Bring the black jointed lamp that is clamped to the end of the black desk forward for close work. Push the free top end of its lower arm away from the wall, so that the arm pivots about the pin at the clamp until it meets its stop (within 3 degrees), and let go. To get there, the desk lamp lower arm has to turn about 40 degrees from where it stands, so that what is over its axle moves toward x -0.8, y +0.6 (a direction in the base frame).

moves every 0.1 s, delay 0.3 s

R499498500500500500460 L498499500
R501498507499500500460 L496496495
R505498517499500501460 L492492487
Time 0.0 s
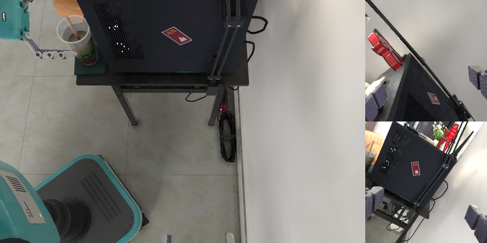C573 R508667243497507600595469505116e463584196 L442645350600507499496541409116e358562308

R510498533497501502500 L486486476
R516498547496502503460 L481481465
R519498557495502503460 L479479460
R521498561494502504460 L480480462
R521498563494502504460 L483484469
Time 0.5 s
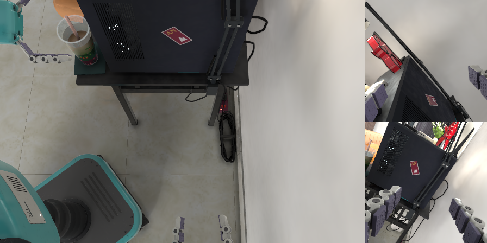C573 R511667250497509600595470505066e463583199 L440643345600508499496541409116e356560302

R522498564494502504471 L487488478
R522499565493503504500 L492492486
R522499565493503504500 L495495493
R521498564493503504500
R521498564493503505500
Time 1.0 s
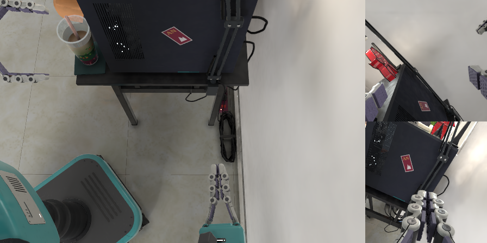C573 R520667276498517598597476506000e463581214 L433636331600508499496541409116e342560273

R521498564493503505500
R521499564493503505500
R521500564492503505500
R520500564492504506500
R518501564491504506500
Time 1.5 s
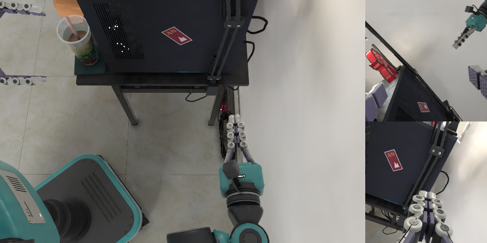C573 R530667304499528596599484505000e462580227 L432636330600507499496541409116e340561269

R517502564491504506500
R516504565491504506500
R514506565490504507500
R510508563490503507500 L499498500
R505510560490503506500
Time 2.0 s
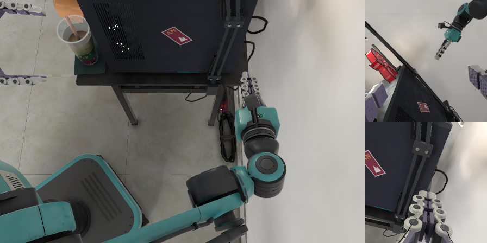C573 R539668331500540592600494503000e462584240 L432636330600507499497541409116e340561269

R500512552493503505500
R496512543496503503500
R494511531498502501500
R494508520
R495505511
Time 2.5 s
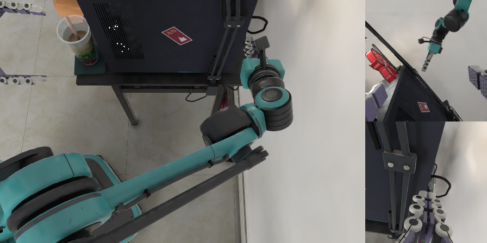C573 R542673357499552585600503499000e464592253 L432636330600507499496541409116e340561268

R497502505500500500500
hold
hold
hold
hold
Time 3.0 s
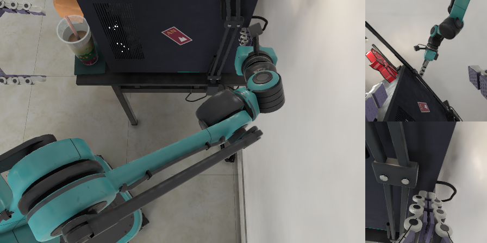C573 R540677364500553585600504498000e464595258 L432636330600507499496541409116e340561268

hold
R499497499 L498498499
R499496498 L498497498
hold
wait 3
R494498499
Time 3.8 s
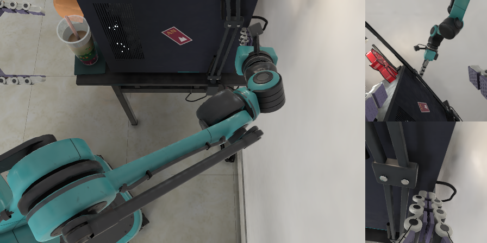C573 R540676364500553585600504498000e464595258 L432635330600507499496541409116e340561267

R489496499
R481495499500499497500
R475494499499498493500
R468495499499498489500
R456495500498496486500
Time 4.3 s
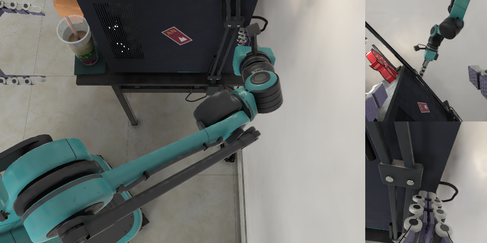C573 R538676364500553585600504498000e463594257 L432635330600507499496541409116e340561267

R448497500498495484500
R445500500497495483500
R444504500496495482500 L498498500
R444507500496495482500
R445511500495494482500
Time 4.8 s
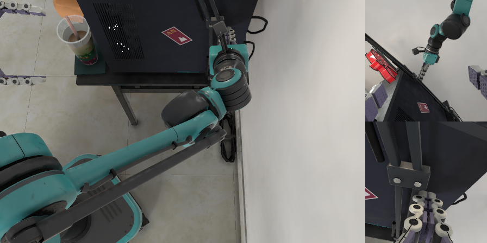C573 R525675364507554584599485501000e454585256 L432635330600507499496541409116e340561267

R447513501495494483500
R452515501495495484500
R459515501495496486500
R466513500496497489500
R473511500496497492500
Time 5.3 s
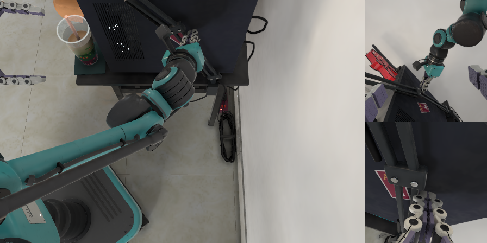C573 R504679364517556581591460508000e443578257 L432635330600507499496541409116e340561267

R480508500497497495500
R486505500498498497500 L498498499
hold
hold
hold
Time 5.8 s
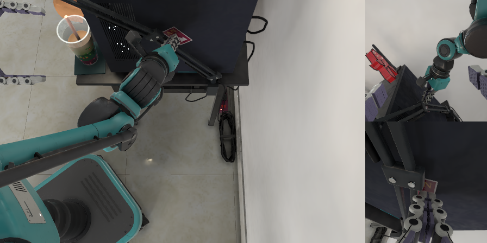C573 R493684364523557579584447514000e437577260 L432635330600507499496541409116e340561267

R497493495500499500500
R500485488500500500500
R499476478
R498470470
R497469466
R495471465500500500540
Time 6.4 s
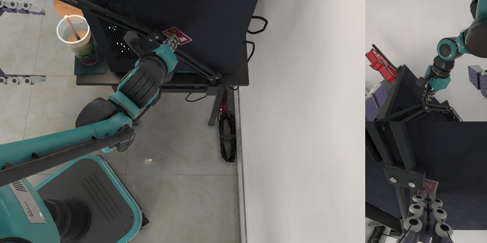C573 R492683363524557579583446514000e436576259 L432635330600507499496541409116e340561267

R494474468500500500540
R493478472500500500540
R494483479501500500540
R496487485501500500540
R498492491501500500540
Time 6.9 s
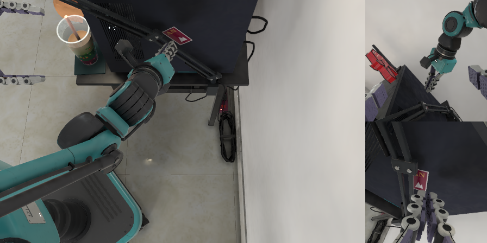C573 R491671349524557578584447514012e429567245 L432635330600507499496541409116e340561267

R499496496500500500540
R499498498500500500530
hold
hold
hold
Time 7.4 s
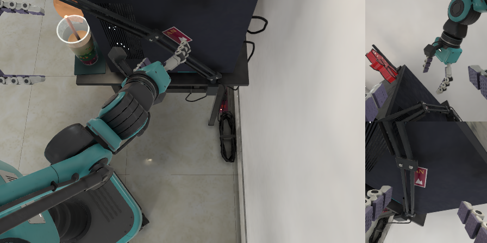C573 R489666343524557579584447513103e424564239 L432635330600507499496541409116e340561267

hold
hold
hold
hold
hold
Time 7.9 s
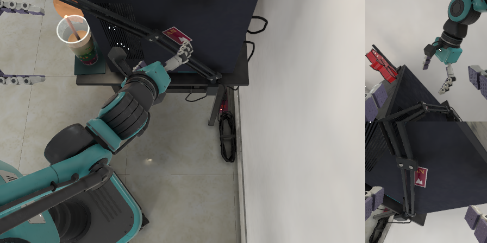C573 R489666343524557579584447513116e424564239 L432635330600507499496541409116e340561267

hold
hold
hold
hold
hold
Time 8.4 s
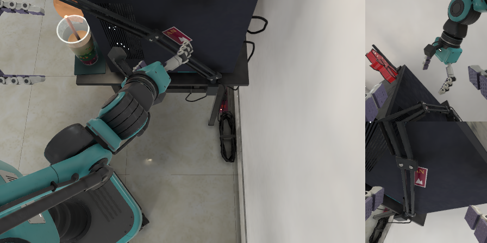C573 R489666343524557579584447513116e424564239 L432635330600507499496541409116e340561267

done
